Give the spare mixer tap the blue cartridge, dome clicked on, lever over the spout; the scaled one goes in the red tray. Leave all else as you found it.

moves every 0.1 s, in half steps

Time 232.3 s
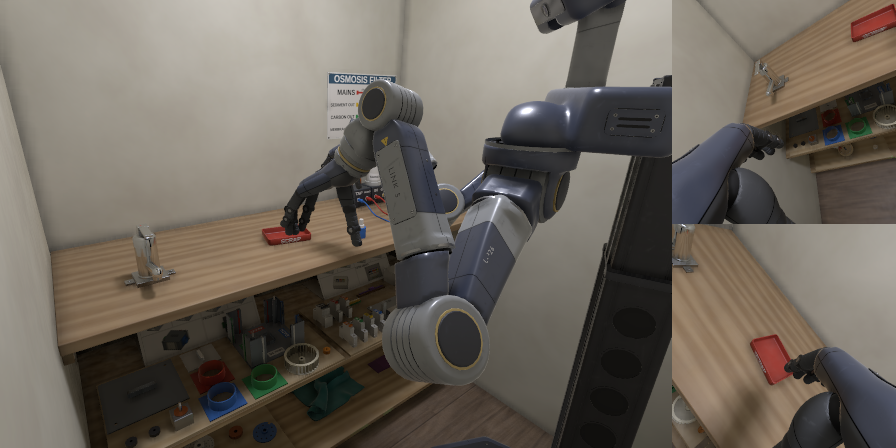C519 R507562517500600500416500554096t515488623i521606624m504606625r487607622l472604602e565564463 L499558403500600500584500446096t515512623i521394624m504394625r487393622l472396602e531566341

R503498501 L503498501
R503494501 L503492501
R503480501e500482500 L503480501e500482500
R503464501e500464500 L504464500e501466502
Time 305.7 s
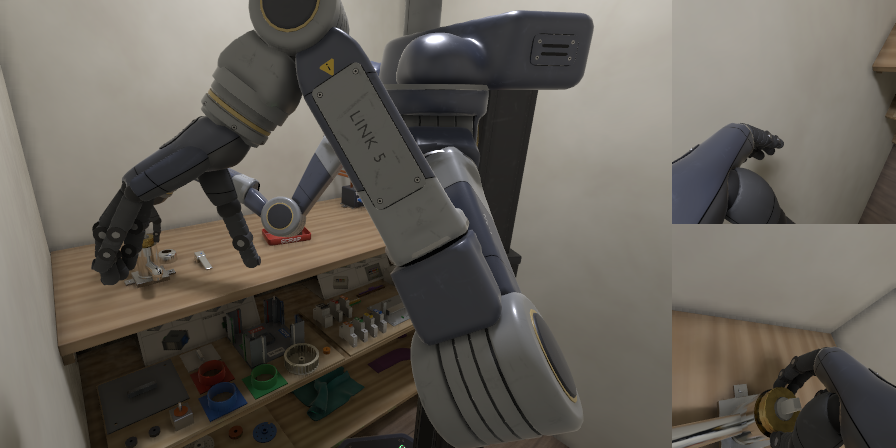C519 R379592479500600499401500512038t506520624i526572625m507574625r490540559l479540554e474570460 L467539335500600500599500512096t515512623i521394624m504394625r487393622l472396602e531548308

R500496504502568499500t515521496i497491498m499490498l500501498
R501496497500532500500t516516498i497492499m500495499r499501498l500501498
Rt514511499i498494499m500499500
Rt513510499i498494499m500501500r500502499l500501499
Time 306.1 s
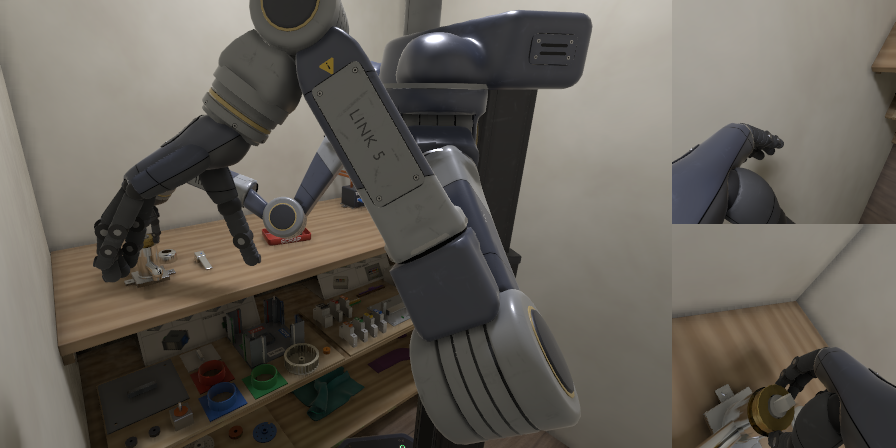C519 R379592481500600500409500542038t509520624i524574625m506570625r490541556l478541551e475569457 L467539336500600500599500512096t515512623i521394624m504394625r487393622l472396602e531548308

Rt513515497i498491498m500499499
Rt507508499i499495499m500499499r500501500
R498500492t499500500i501500500m500499500r500499500l500499500
Rt500499500i501501500m500501500
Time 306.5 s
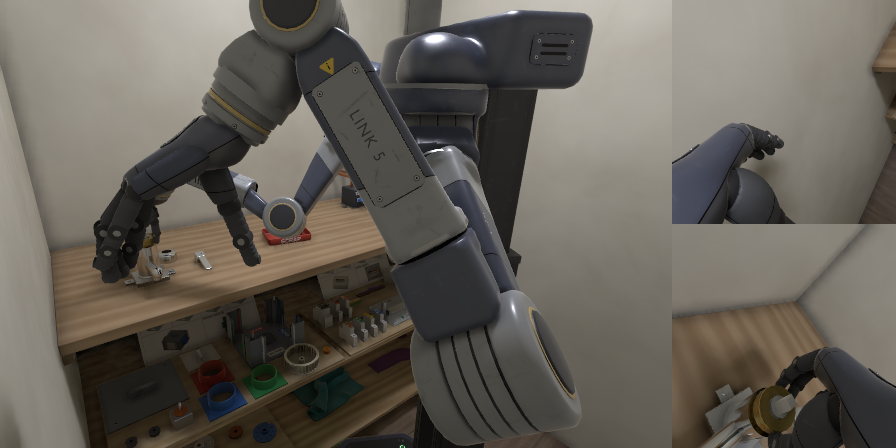C519 R379592480500600500409500542040t508518624i524575625m506571624r490542556l478542551e474569457 L467539335500600500599500512096t515512623i521394624m504394625r487393622l472396602e531548308

R498500492t501498500i500503500m500503500
R499494498t502497500i500504500m500504500
R501480511500496500500t503494500i500508500m500508500r500499502l501500501
R502486542500486500500t505485500i500515500m500516500r500499504l501499503
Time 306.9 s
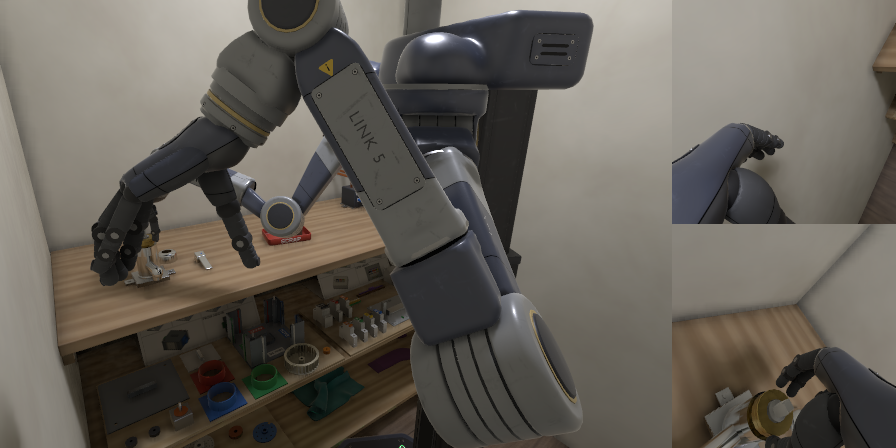C519 R378589481500600500408500540053t510512624i524581625m506578625r490541557l478541551e474569457 L466539335500600500599500512096t515512623i521394624m504394625r487393622l472396602e531548308

R501514581500472500500t505486500m500515501r500499507l501498506
R499546607500460500500t504492500i500507500
R499568612497450499500
R501576590498454501500t501501500r500500502l500500503
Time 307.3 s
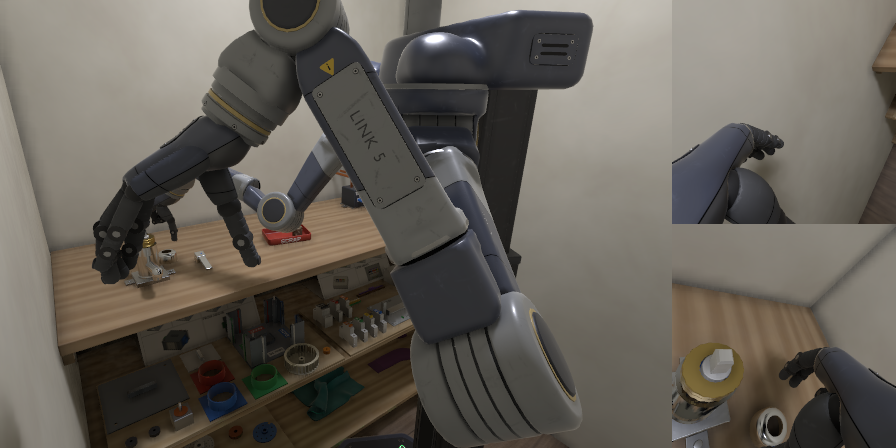C519 R378600503501600500400501510075t515501624i524591626m506591626r490540563l479539557e471570468 L466539335500600500599500512096t515512623i521394624m504394625r487393622l472396602e531548308

R501570556499468503500r500500502l500500502
R503552526501482502500m501500500r500500502
R502522508r500500502l500500501
R503504501
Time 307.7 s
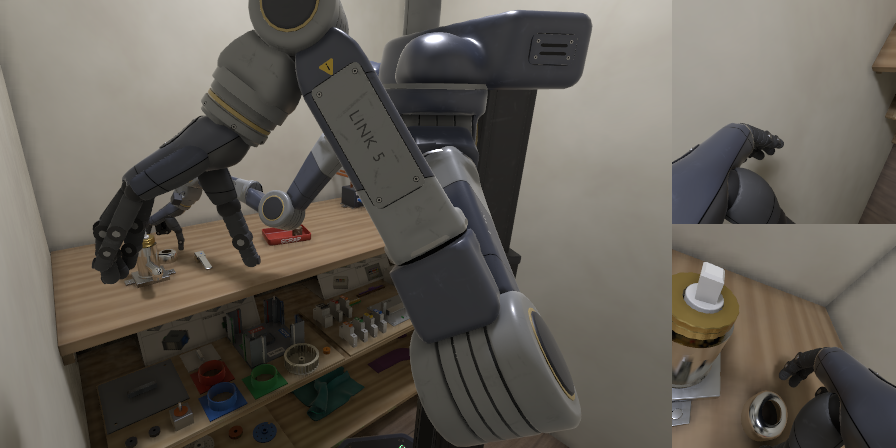C519 R378609508500600500400500498074t515502624i524591626m506591626r490540565l478539559e470570475 L466539335500600500599500512096t515512623i521394624m504394625r487393622l472396602e531548308

hold
hold
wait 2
R502498499
hold
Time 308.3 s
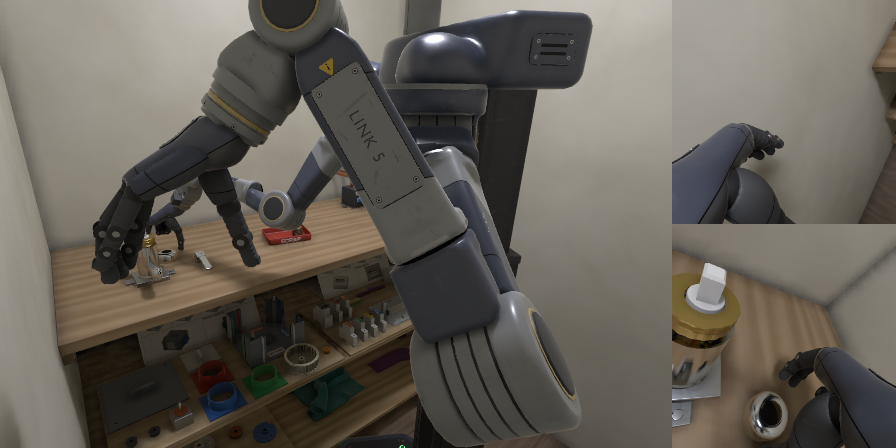C519 R378609508500600500400500498074t515502624i524591626m507591626r490540566l478539559e471571475 L466539335500600500599500512096t515512623i521394624m504394625r487393622l472396602e531548308

hold
hold
R504514500t500506501i500496500m500495500
R506528499
R504534500t500505500i500496500m500495500
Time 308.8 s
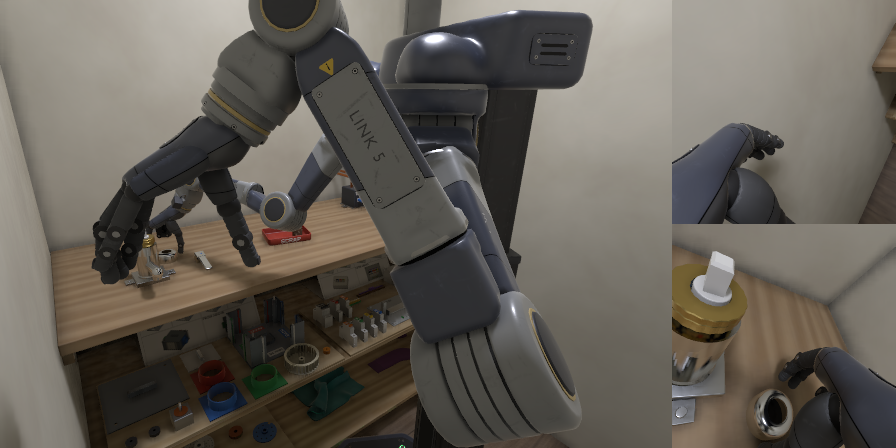C519 R378612507500600500400500498067t515506625i524588626m507587626r490540566l478539559e472571475 L466539335500600500599500512096t515512623i521394624m504394625r487393622l472396602e531548308

R503530501i500496500m500495500
R503516501t500502500i500496500m500495500
R503504501t500504500i500496500m500495500
Rt500504500i500495500m500495500
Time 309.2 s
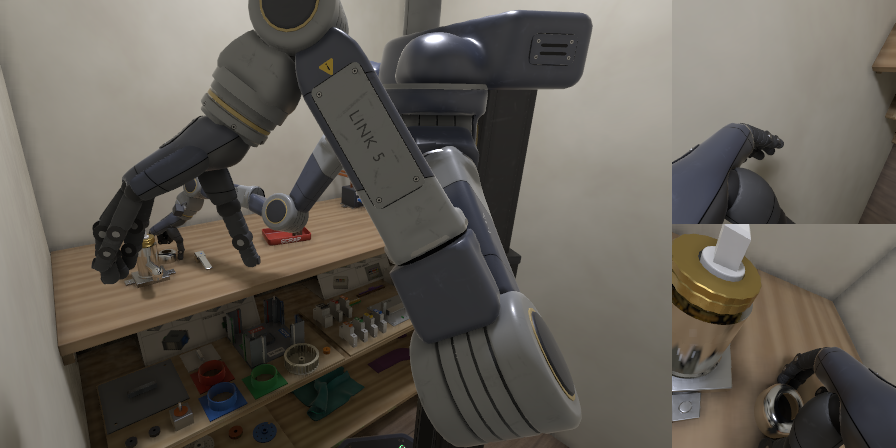C519 R379617508500600500400500498058t515510625i524584626m507582626r490540566l478539559e473572475 L466539335500600500599500512096t515512623i521394624m504394625r487393622l472396602e531548308

Rt500504500i500495500m500494500
Rt500504500i500495500m500494500
Rt500499500i500495500m500499500
Ri500495500
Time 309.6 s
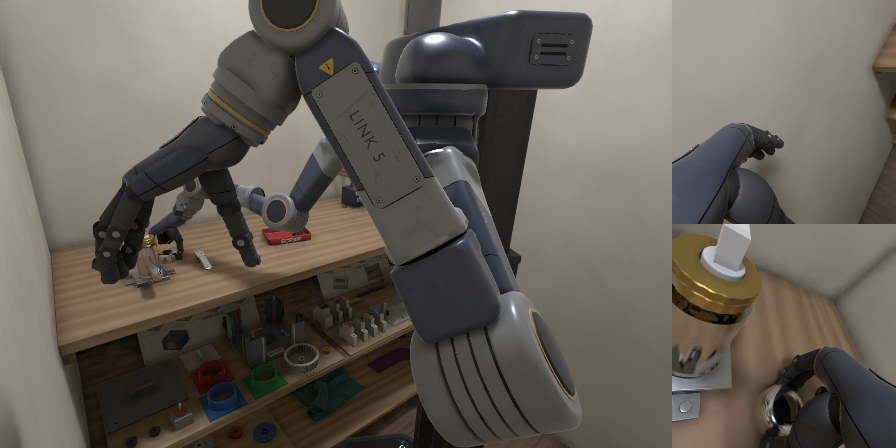C519 R379617508500600500400500498051t515512625i524578626m507577626r490540566l478539559e473572475 L466539335500600500599500512096t515512623i521394624m504394625r487393622l472396602e531548308

Ri500494500
Rt500510499i499497499m500494498
Rt502528495i499490498m499486496r500500497l501501498
R503496501t504543488i498483495m499480493
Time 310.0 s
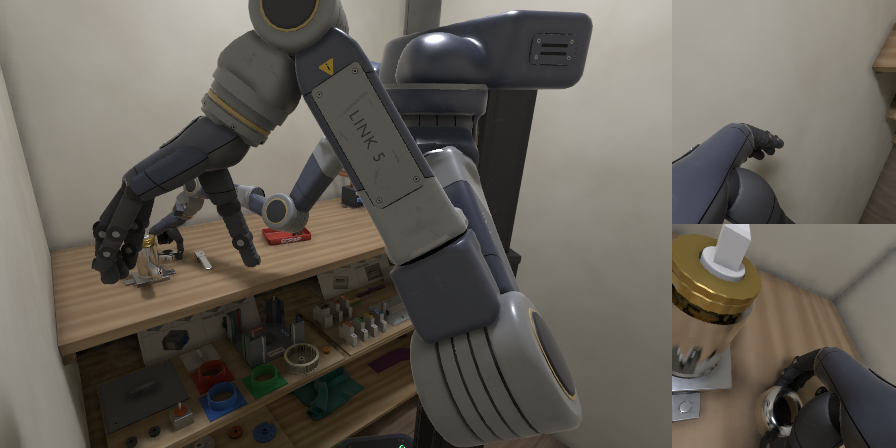C519 R379617508500600500400500498048t515512624i524575625m506576625r490540565l479539559e473572475 L466539335500600500599500512096t515512623i521394624m504394625r487393622l472396602e531548308

R503488501t504544487i498479495m499479493r500500497l501500497
R502464499500498500500t504545486i498477494m499476492r500500497l500500498
R502436495500494500500l500500498
R502410483500488500500t504545485m500477492r500500497l500500498e476480490
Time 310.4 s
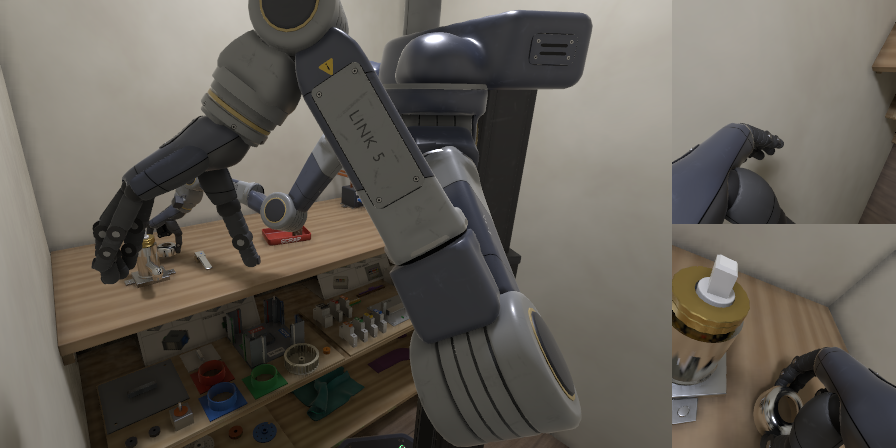C519 R379609507500600500400500496046t515513625i524574625m505574625r491540561l479540556e471571475 L466539335500600500599500512096t515512623i521394624m504394625r487393622l472396602e531548308

R501396468499484498500r500500497l500501498e470472487
R501396452499482498500e471472484
R502404437500480500500r500501497l500501498
R503418421500480500500
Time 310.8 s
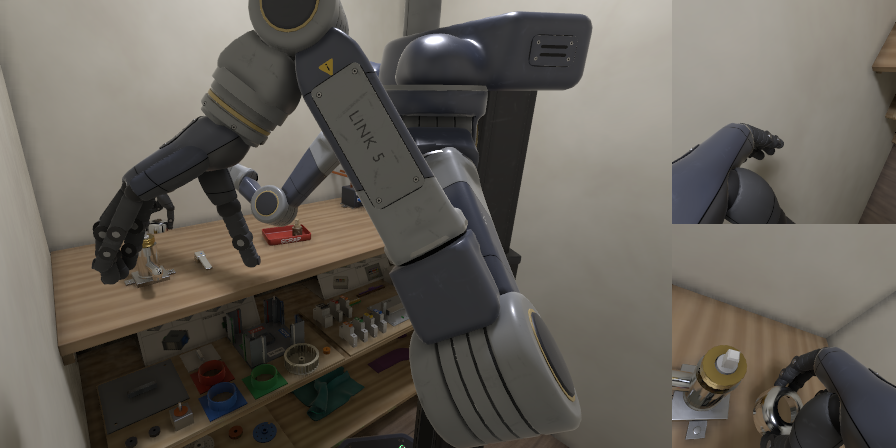C519 R379590499500600500401500485046t515513624i525574625m507575625r491540559l479541554e466566471 L466539335500600500599500512096t515512623i521394624m504394625r487393622l472396602e531548308

R504436414499482498500
R504470423499488498500r499501499l500501498
R502504444498492501500
R503530471
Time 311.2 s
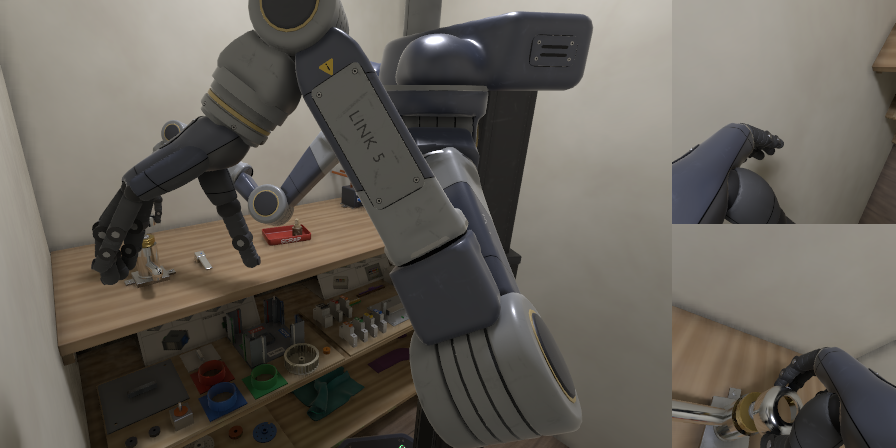C519 R379580480500600500404500473046t515513624i525574625m507575625r490541557l478542551e466565465 L467539335500600500599500512096t515512623i521394624m504394625r487393622l472396602e531548308

R502540492t505546485r500502499
R503528501
hold
hold
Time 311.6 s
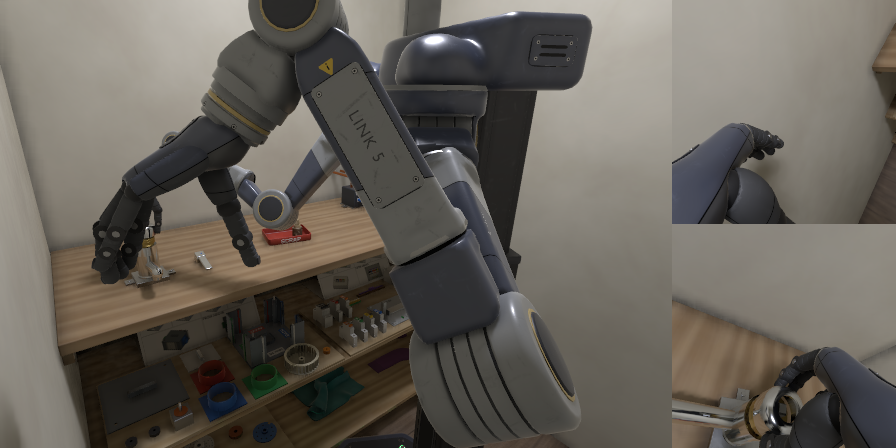C519 R379586479500600500404500472046t515513625i525574625m507575625r490543556l478542551e468567465 L466539335500600500599500512096t515512623i521394624m504394625r487393622l472396602e531548308

R503500501
R501502502
R500510500502498499500
R500520500504498498500
R500526500
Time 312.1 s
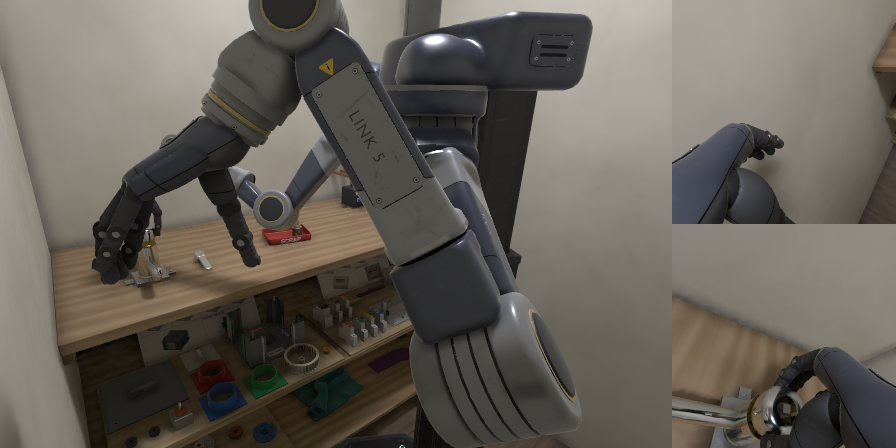C519 R379588479500600501404501472046t515513625i525574625m507575625r490543556l478542551e469568465 L467539335500600500599500512096t515512623i521394624m504394625r487393622l472396602e531548308

R501528502
R501524502
R503522501501502502500
R504526503
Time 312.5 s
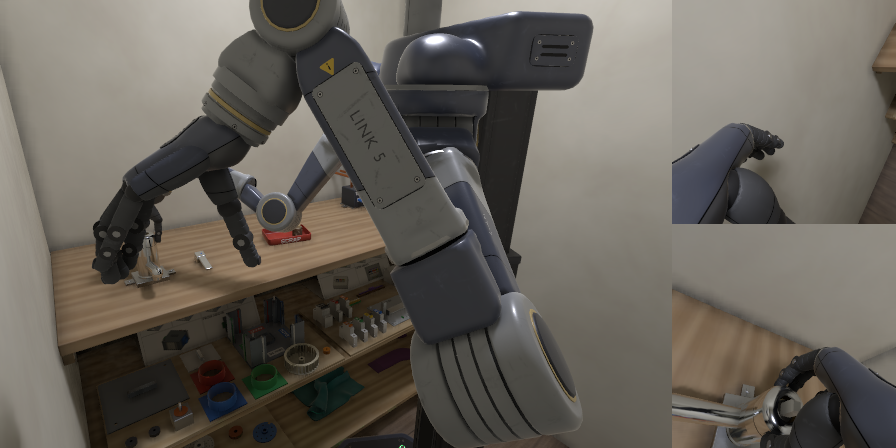C519 R378592479500600502404500472046t515513625i525574625m507574625r490543556l478542551e470569466 L467539335500600500599500512096t515512623i521394624m504394625r487393622l472396602e531548308

R504534503t506546484i496479494
R504536503t505545485
R502530504
R502520504
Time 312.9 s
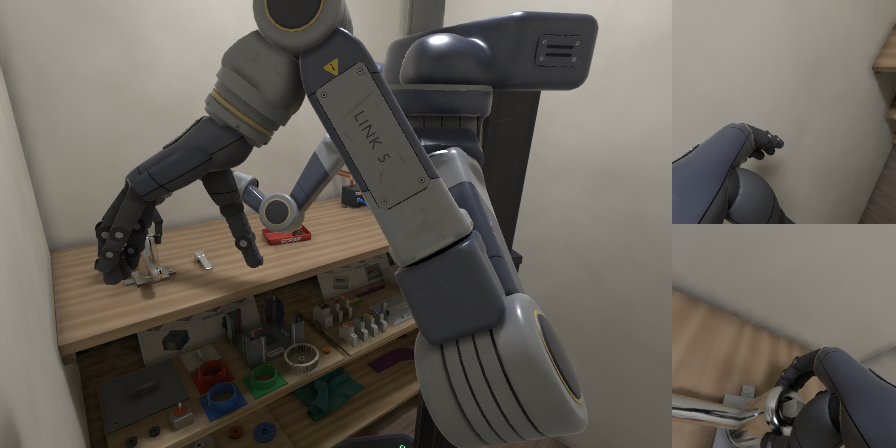C519 R378593478498600502404499473046t514512624i523573625m507574624r490543556l478542551e471569466 L467539335500600500599500512096t515512623i521394624m504394625r487393622l472396602e531548308

R504508503
R505496504
R504488503
R504488503
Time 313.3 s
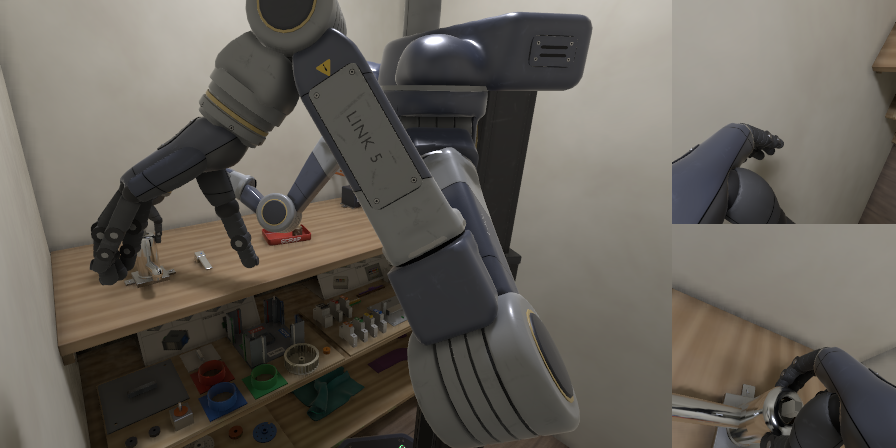C519 R378592478500600502404501472046t515512624i523573625m507574625r490543556l478542551e470569466 L466539335500600500599500512096t515512623i521394624m504394625r487393622l472396602e531548308

R504488503
hold
R504488503500500500500
R504490503t503536491i499484496m499483494
R504494503t501512499i500494499m500494499
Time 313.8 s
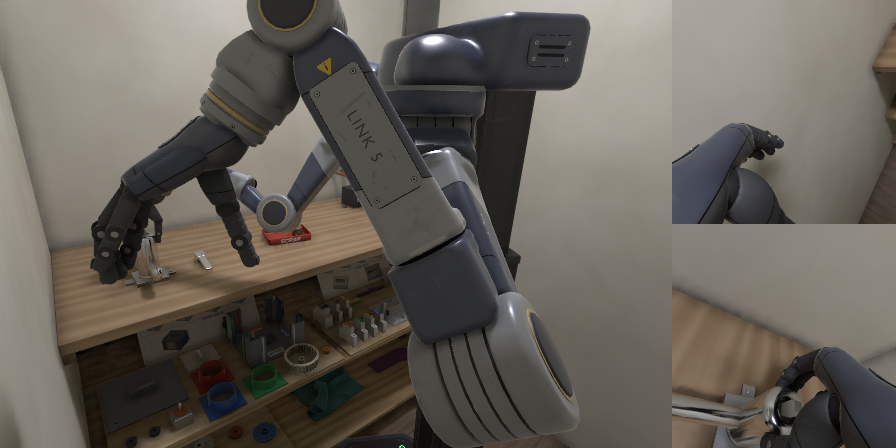C519 R378592478500600502404500472046t515513624i524573625m506574625r490543556l478542551e471570466 L466539335500600500599500512096t515512623i521394624m504394625r487393622l472396602e531548308

R504496503t500499500i500501500m500501500
Rt500498500i499502500m500502500
R504494503t500497500i499503500m500503500
R506480506t500496500i499503500m500503500e490488494
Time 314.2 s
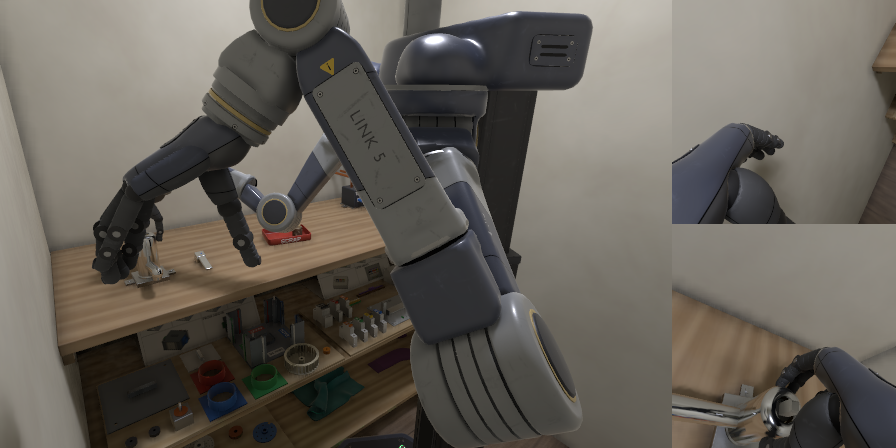C519 R379591479500600502404500472053t515510625i524577625m507578625r490543556l478542551e470569466 L467539335500600500599500512096t515512623i521394624m504394625r487393622l472396602e531548308

R514460513502496499500t500492499i500512500m500511499r500498504l500498504
R535440536504490500500t500495500i500514500m500511500l500499503
R558432562508486502500t500498500i500510500m500507500r500498507l501498506
R574448578509480504500t500501500i500501500m500501500r500500504l500500503
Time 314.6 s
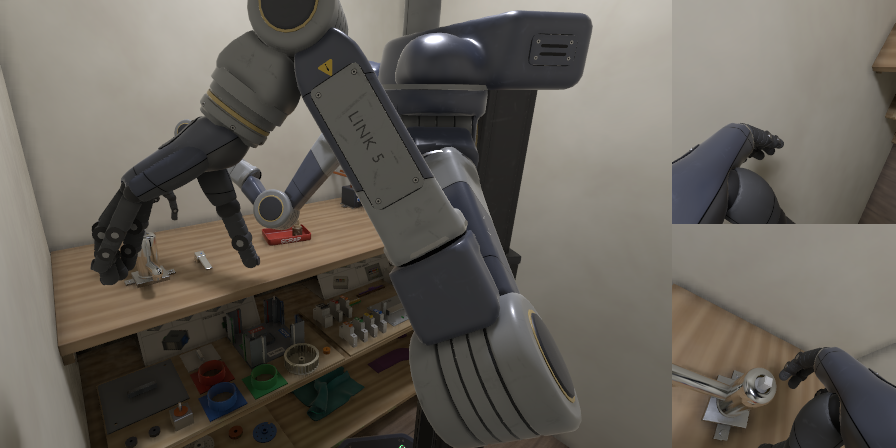C519 R387578488497600507407500465071t515504624i524591625m507588625r490541562l478540556e469568467 L466539335500600500599500512096t515512623i521394624m504394625r487393622l472396602e531548308

R582478585509476504500t500502500i500497500r500500504l500500503
R574528578511474503500l500500502
R561576562512474505500t500501500r500500502
R542610541510476506500i500499500
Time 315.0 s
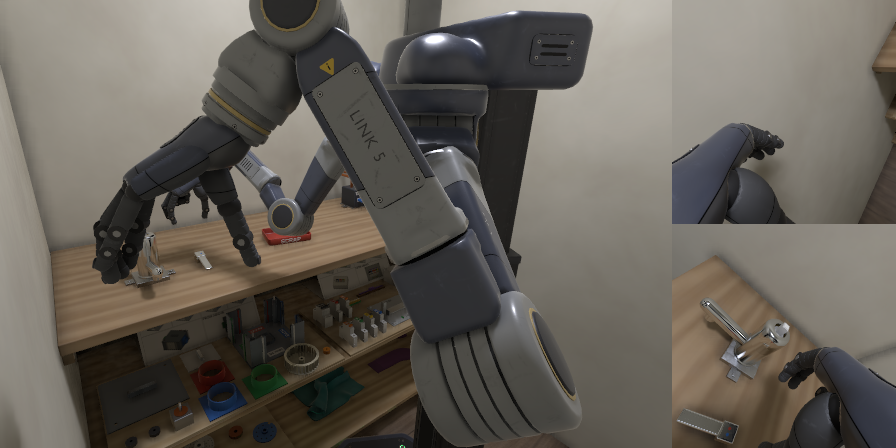C519 R401587504491599514415500447067t515506624i524588625m507588625r490541565l478540558e476575474 L467539335500600500599500512096t515512623i521394624m504394625r487393622l472396602e531548308

R527622524510478506500r500499501l501500501
R513606511506484503500r500499501e549528498
R507578505504490503500e529516495
R504542500l500499501
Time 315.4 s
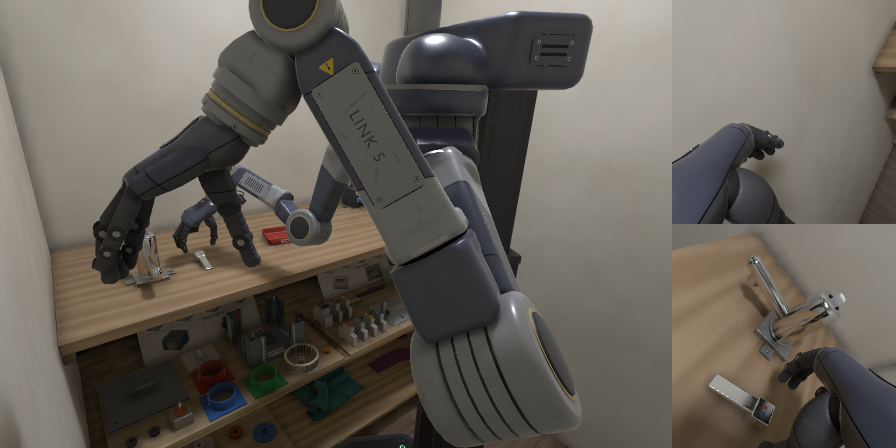C519 R404608506487598517421500439067t515506624i524587625m507588625r490540566l479540559e487582475 L466539335500600500599500512096t515512623i521394624m504394625r487393622l472396602e531548308

R503514501
hold
hold
R502502504t500505500i500495500m500496500
R502508504m500495500
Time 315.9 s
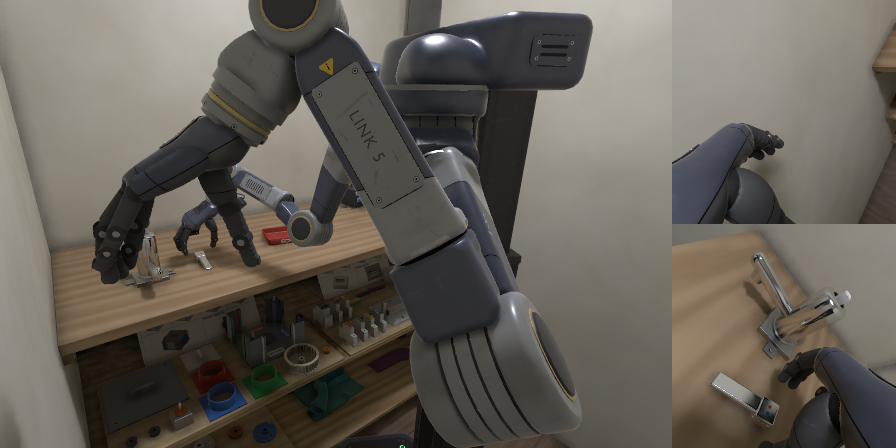C519 R404609506487598517421500439065t515507624i524586625m507587625r490540566l479539560e488582475 L466539335500600500599500512096t515512623i521394624m504394625r487393622l472396602e531548308

R501514502t500505500i500495500m500495500
R501516502t500505500i500495500m500495500
R501516502i500495500m500495500
R502516504t500504500i500495500m500495500
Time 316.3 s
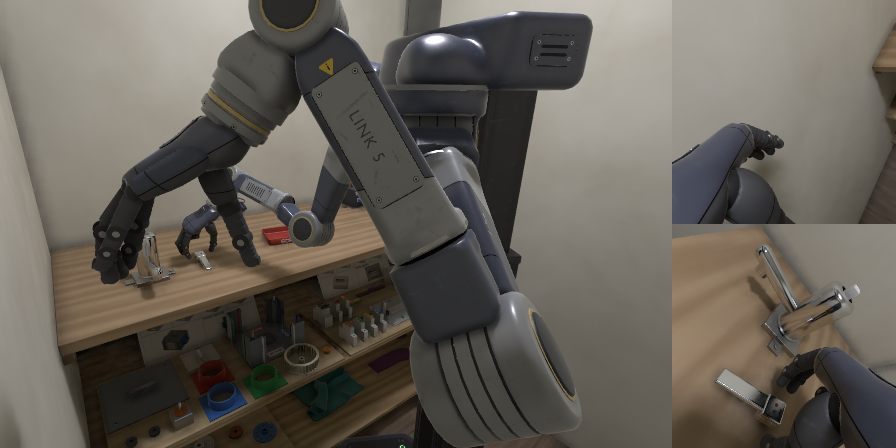C519 R403612506487598517421500439052t515513624i523579625m507580625r490540566l479539560e489582475 L466539335500600500599500512096t515512623i521394624m504394625r487393622l472396602e531548308

R501516502t500504500i500495500m500495500
R503514501t500504500i500495500m500495500
R503510501t500504500i500495500m500495500
R503508501t500504500i500495500m500495500
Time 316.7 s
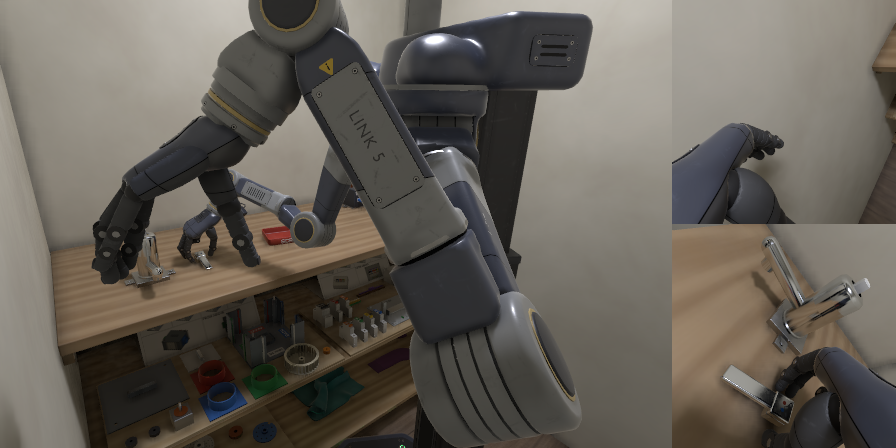C519 R404615506487598517421500439041t515518624i523573625m507574625r490540566l479539560e490583475 L466539335500600500599500512096t515512623i521394624m504394625r487393622l472396602e531548308

Rt500504500i500495500m500495500
Rt500504500i500495500m500495500
Rt500504500i500495500m500495500
Rt500504500i500495500m500495500
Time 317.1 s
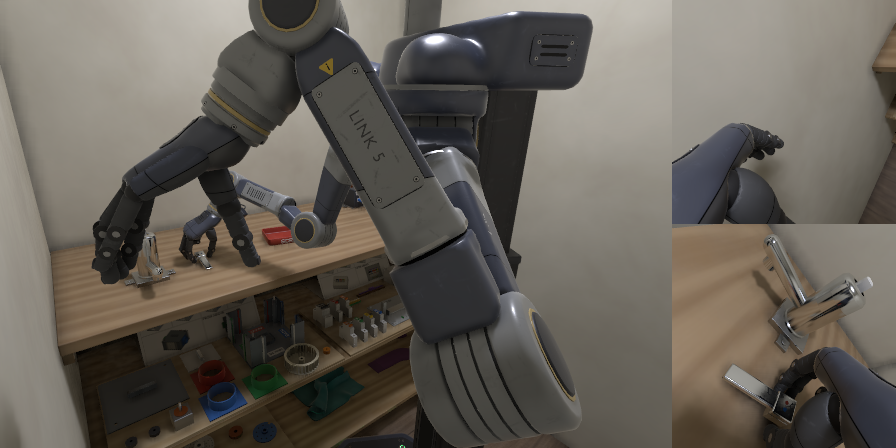C519 R404616506487598517421500439030t515522624i523567625m507567625r490540566l479539560e490583475 L466539335500600500599500512096t515512623i521394624m504394625r487393622l472396602e531548308

Rt500504500i500495500m500495500
Rt500504500i500495500m500495500
Rt500502500i500499500m500495500
R501500502t500504499i500498499m500499499
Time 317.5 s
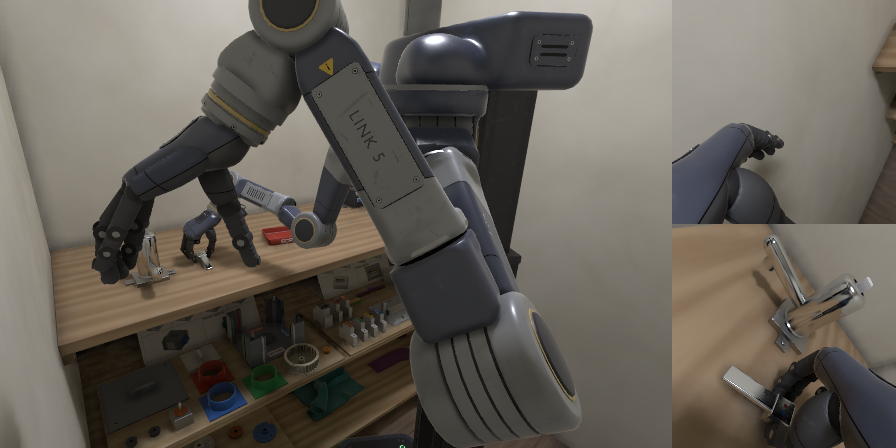C519 R404616506487598517421500439024t515524625i524563626m507562626r490540566l479539560e490583475 L466539335500600500599500512096t515512623i521394624m504394625r487393622l472396602e531548308

Rt501513497i499494498m499496498r500500498l500501498
Rt501522494i499490497m499492496r500500497l501500497
Rt502523493i498489497m499490496l501500497
Rt502523493i498488496m500489495r500500497l501501497
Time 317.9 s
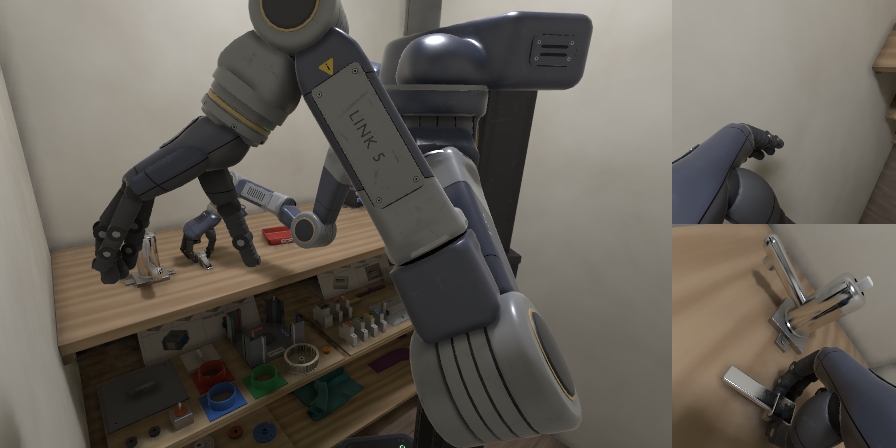C519 R403616506487598517421500439021t515527624i524563625m506563625r490540563l479539557e490583475 L466539335500600500599500512096t515512623i521394624m504394625r487393622l472396602e531548308

R502496499i498487496r500500497l501500497
R502488499r500500497l500500498
R500458500499502498500r500500497l500500498
R496424497496502497500
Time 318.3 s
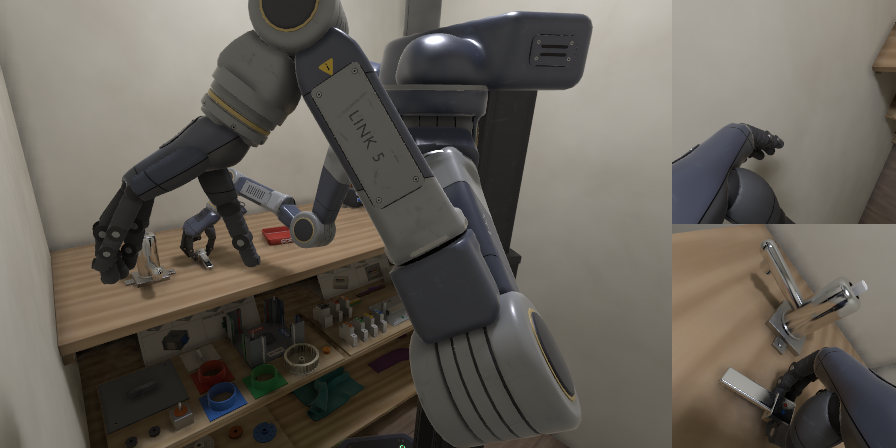C519 R403612506488598517421500439021t515527624i524562625m507562625r490540560l479539554e489582475 L466539335500600500599500512096t515512623i521394624m504394625r487393622l472396602e531548308

R485398485490504494500i498488496m499489496r500501498l500501498
R470386471486504491500
R454392452485506490500e417442490
R441408437484506488500r499501498l500501499
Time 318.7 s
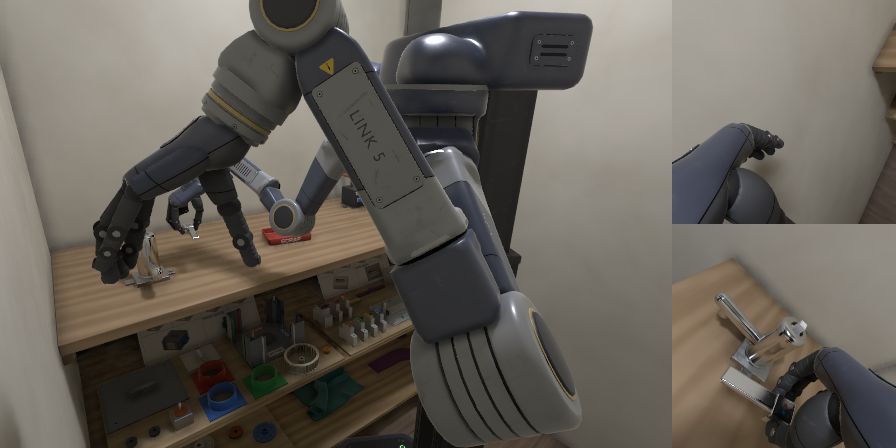C519 R397589499493599508419500442021t515526624i524562625m507562625r491541558l479540552e474574475 L466539335500600500599500512096t515512623i521394624m504394625r487393622l472396602e531548308

R429430423484504488500
R424450418488504491500
R437476430490504494500r500502499l500501499
R454498448494504497500
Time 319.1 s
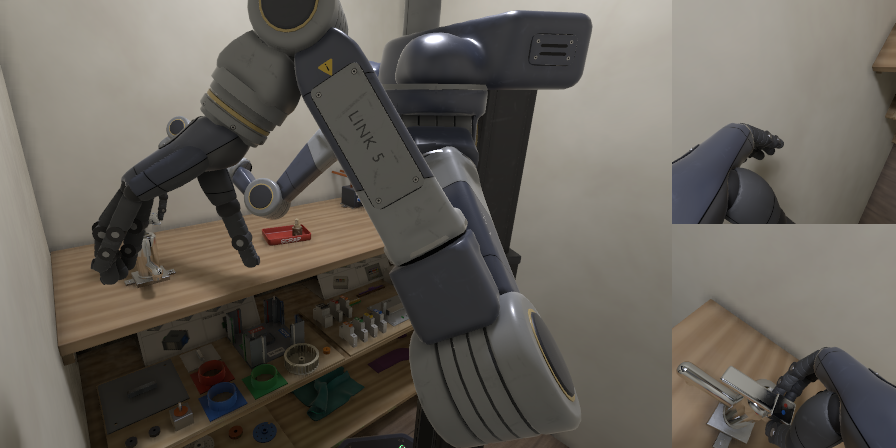C519 R382578482502600499417501444021t515526624i524562625m507562625r490542556l478542551e462561471 L466539335500600500599500512096t515512623i521394624m504394625r487393622l472396602e531548308

R477506474
hold
hold
hold
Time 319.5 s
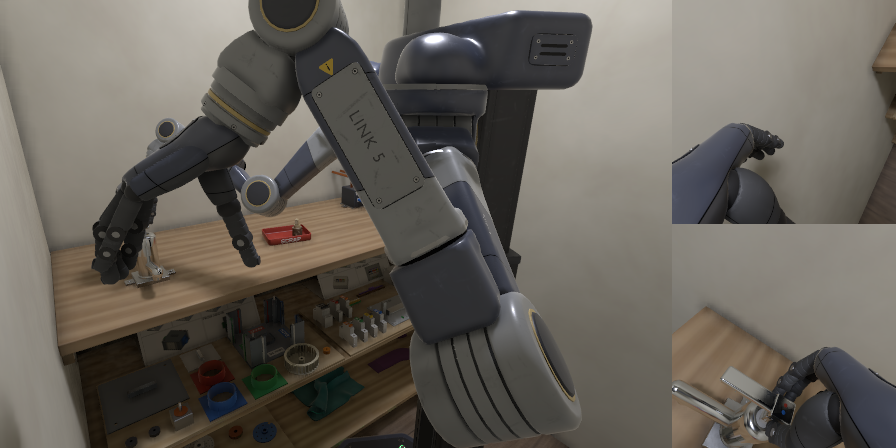C519 R379579479502600498416501445021t515526624i524562625m507562625r490543556l478542551e461560470 L467539335500600500599500512096t515512623i521394624m504394625r487393622l472396602e531548308

R501502502496498502500
R501508502494496501500
R502516504496496500500
R502520504
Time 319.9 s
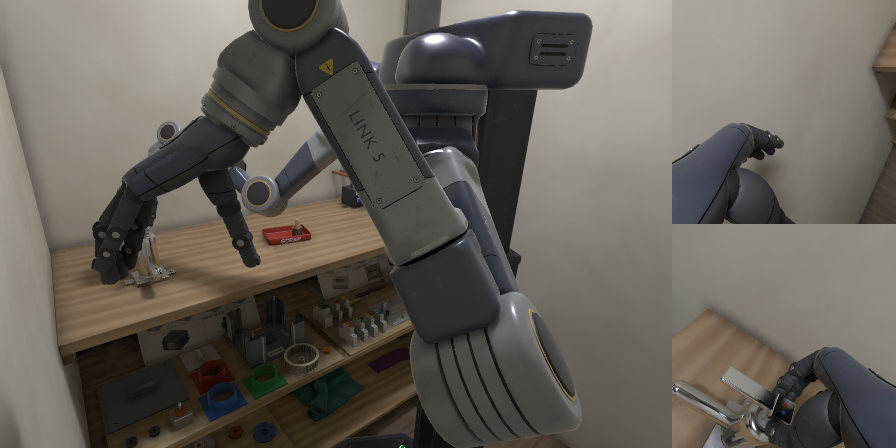C519 R378581478502600495418499443021t515526624i524562625m507562625r490543556l478542551e461561471 L466539335500600500599500512096t515512623i521394624m504394625r487393622l472396602e531548308

R502520504
R501518502
R503510501
hold
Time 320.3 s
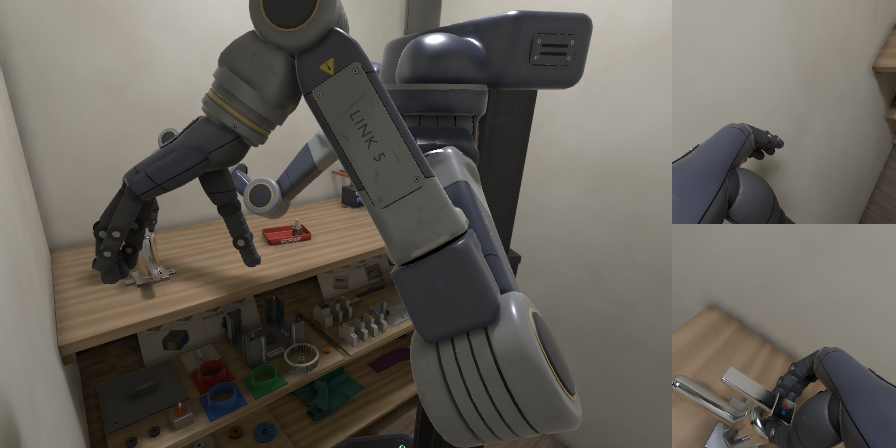C519 R378585479502600495418499443021t515526624i524562625m507562625r490543556l478542551e462562471 L467539335500600500599500512096t515512623i521394624m504394625r487393622l472396602e531548308

R501502502t503524492
hold
Rt502518495i499491497m499492497
Rt500506499i500497499m500497499
R503500501t500499500i500501500m500501500
Rt500498500i500502500m500502500
R503496501t500497500i500503500m500503500
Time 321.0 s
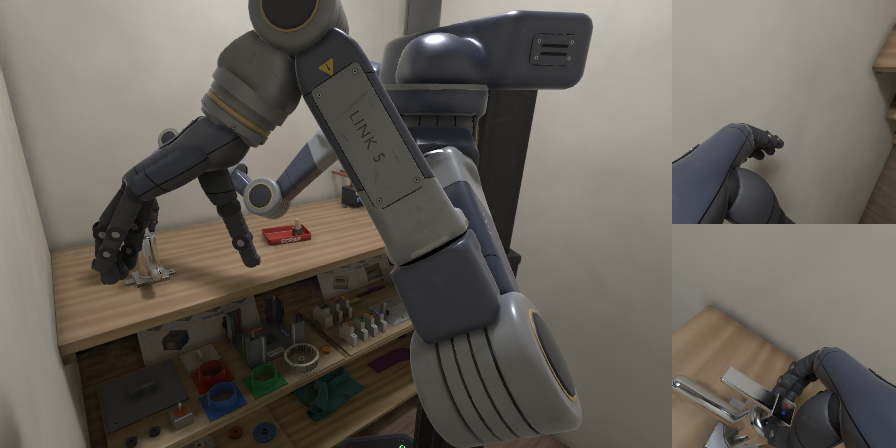C519 R378585479502600495418499443024t515524625i524564626m507563625r490543556l478542551e462562471 L466539335500600500599500512096t515512623i521394624m504394625r487393622l472396602e531548308

R501478502t500496500i500504500m500504500
R506458503500502500500t500490500i500513500m500513500r500498504l500498503
R528446510500514500500t500485500i500519500m500519500r500499504l500499503
R553442514503526501500t500489500r500498507l500499504
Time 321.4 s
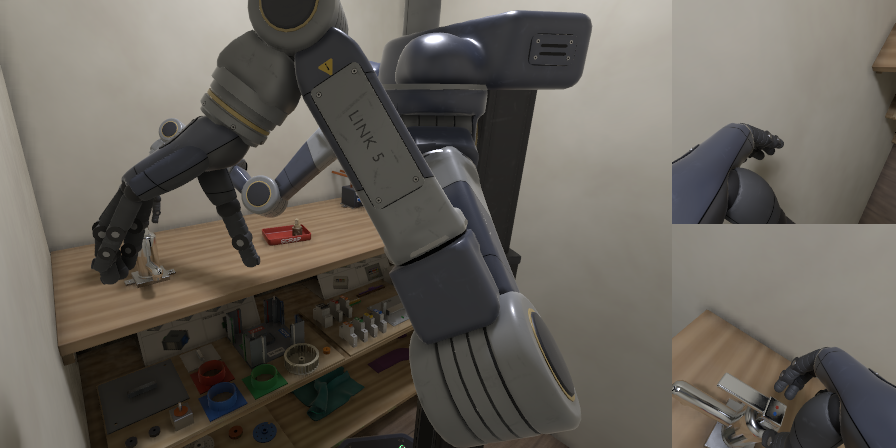C519 R381577479502600495415499447047t515515625i524576626m507576626r490541559l478541553e462561470 L466539335500600500599500512096t515512623i521394624m504394625r487393622l472396602e531548308

R583450523503542501500e536534469
R606462532504556500500r500500504l501498504
R617474535504562498500r500500502
R616484533504558498500r500500502l501499503
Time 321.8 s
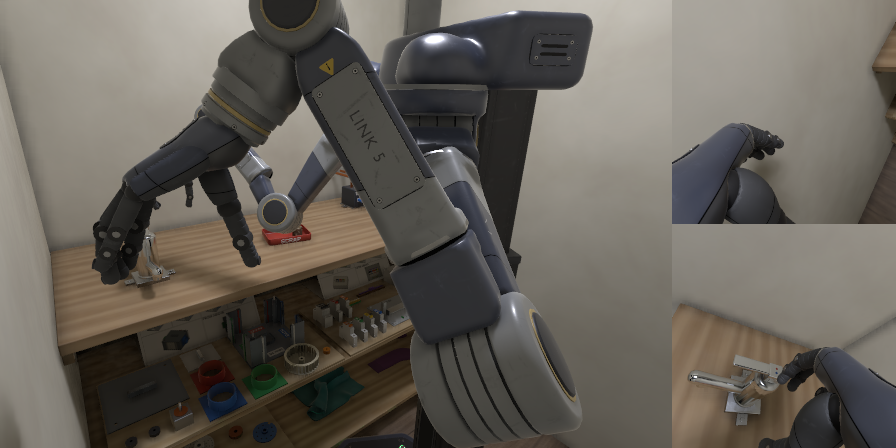C519 R401569485499600498401499483061t515509625i524584626m507584625r490541564l479539557e473571464 L467539335500600500599500512096t515512623i521394624m504394625r487393622l472396602e531548308

R594496527504542498500
R565506519503526496500r500500501l500500502
R534508513501514497500l500500501
R512504505
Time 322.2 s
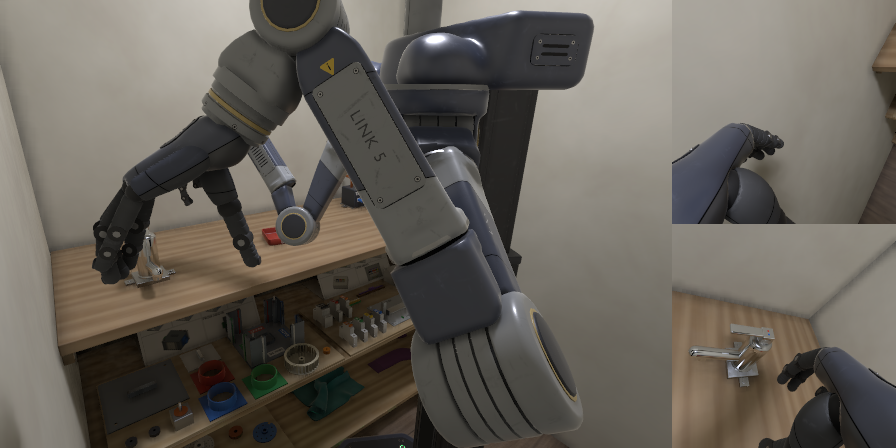C519 R416569490499600500400499506061t515509625i524584626m507584625r490541566l479539559e482577464 L467539335500600500599500512096t515512623i521394624m504394625r487393622l472396602e531548308

hold
hold
hold
hold
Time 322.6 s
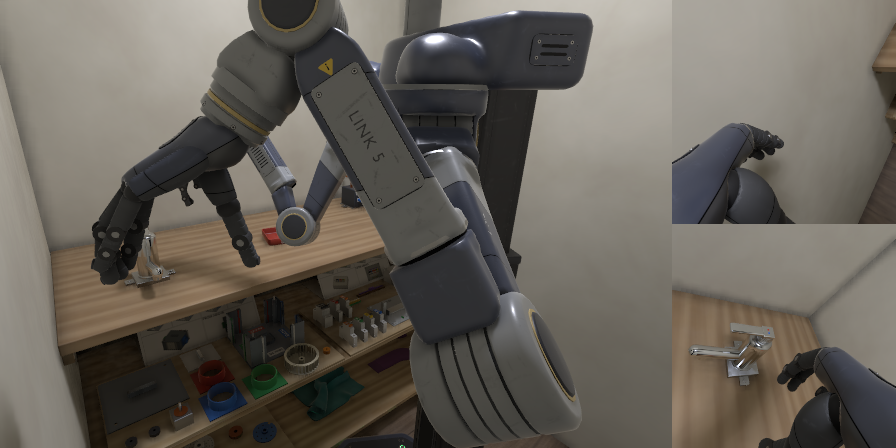C519 R416569490500600500400500506061t515509625i524584626m507584625r490541566l479539559e482577464 L466539335500600500599500512096t515512623i521394624m504394625r487393622l472396602e531548308

hold
hold
hold
hold
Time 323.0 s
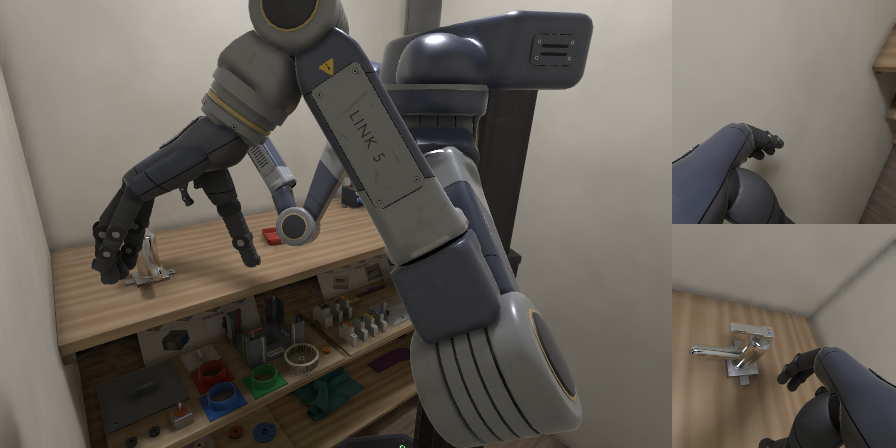C519 R416569490500600500400500506061t515509625i524584626m507584625r490541566l479539559e481577464 L466539335500600500599500512096t515512623i521394624m504394625r487393622l472396602e531548308

hold
hold
hold
hold
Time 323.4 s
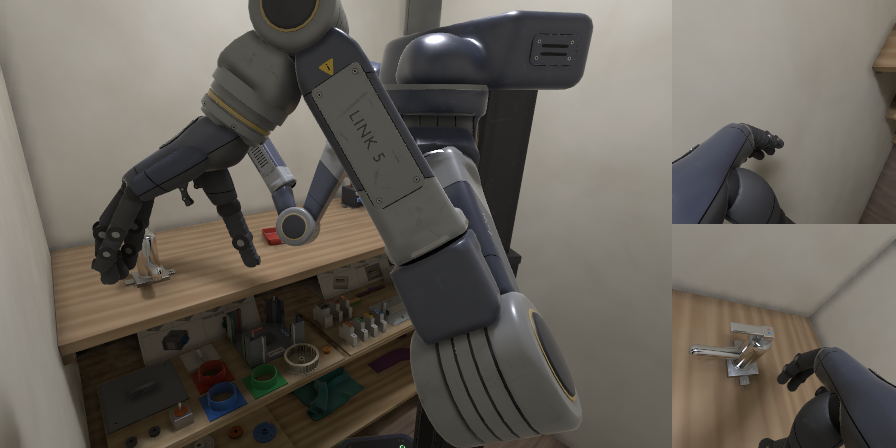C519 R416569490500600500400500506061t515509625i524584626m507584625r490541566l479539559e481577464 L466539335500600500599500512096t515512623i521394624m504394625r487393622l472396602e531548308

done
